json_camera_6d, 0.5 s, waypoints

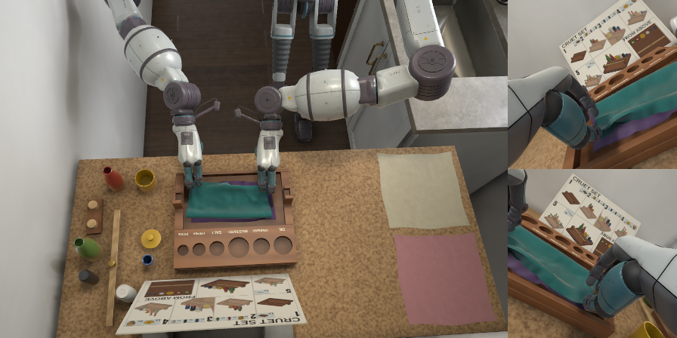R -178 27 1235, 1 74 67, 7 67 -74, 18, tips 21 38 153, 30 77 155, 6 77 154. L 34 44 1237, -1 76 64, -6 -64 76, 17, tips 21 -39 153, 30 -77 154, 6 -77 155. Base. Camera 1214, 3 -41 -91
{"right": {"position": [-0.178, 0.027, 1.235], "rotation": [0.998, -0.053, 0.040, 0.065, 0.672, -0.738], "gripper": 0.018, "thumb": [0.021, 0.038, 0.153], "index": [0.030, 0.077, 0.155], "middle": [0.006, 0.077, 0.154]}, "left": {"position": [0.034, 0.044, 1.237], "rotation": [-0.998, 0.034, -0.049, -0.059, -0.644, 0.763], "gripper": 0.017, "thumb": [0.021, -0.039, 0.153], "index": [0.030, -0.077, 0.154], "middle": [0.006, -0.077, 0.155]}, "base": [0.000, 0.000, 0.000]}

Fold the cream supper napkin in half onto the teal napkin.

{"right": {"position": [-0.174, -0.009, 1.204], "rotation": [0.998, -0.054, 0.043, 0.069, 0.753, -0.655], "gripper": 0.018, "thumb": [0.021, 0.038, 0.153], "index": [0.030, 0.078, 0.154], "middle": [0.006, 0.077, 0.155]}, "left": {"position": [0.036, -0.004, 1.208], "rotation": [-0.998, 0.033, -0.047, -0.056, -0.753, 0.655], "gripper": 0.018, "thumb": [0.021, -0.039, 0.153], "index": [0.030, -0.077, 0.154], "middle": [0.006, -0.077, 0.155]}, "base": [0.000, 0.000, 0.000]}
